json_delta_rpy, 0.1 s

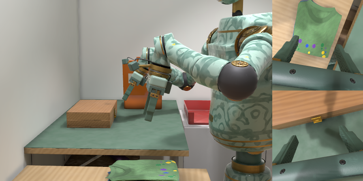R 474 -299 115, 50 -4 -87, -9 -100 0, 88. L 408 269 154, 26 1 -97, 0 -100 -1, 77. Base. Camera 475 1378 399, -3 -99 -15, -100 3 0

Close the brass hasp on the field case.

{"done": true}
